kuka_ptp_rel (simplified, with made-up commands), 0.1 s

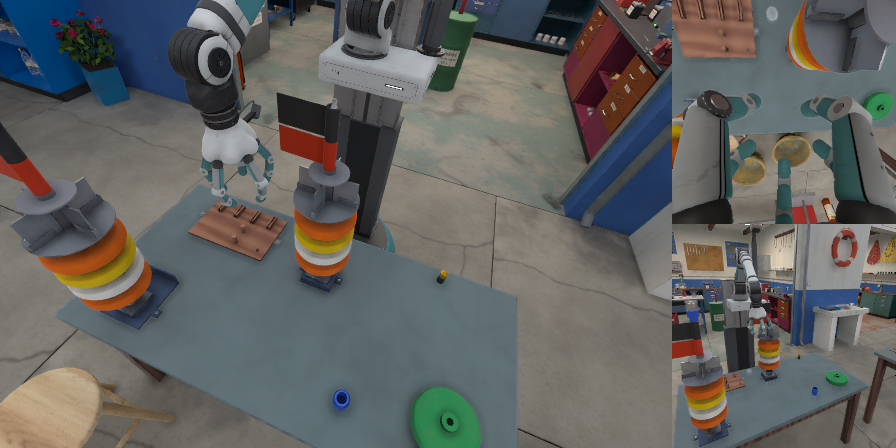R joints 7 42 81 6 61 -47, 674 -48 469, -5 10 -99, 80 60 2, 82, tips 0 -55 147, 43 -14 147, 27 38 147, -26 37 147, -44 -14 147. Torso joints 842. Base. Camera 1075 279 913, -64 -19 -74, -37 93 8

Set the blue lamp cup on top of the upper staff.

PTP_REL {A1 -0.73, A2 3.17, A3 -2.20, A4 -0.60, A5 -0.61, A6 -1.77}
GRIP(67.5)
SET_thumb({thumb_x 0.0, thumb_y 3.6, thumb_z 0.0})
SET_index({index_x 2.7, index_y -0.9, index_z 0.0})
SET_middle({middle_x 2.0, middle_y 2.3, middle_z 0.0})
SET_ring({ring_x -1.9, ring_y 2.3, ring_z 0.0})
SET_little({little_x -2.8, little_y -0.7, little_z 0.0})
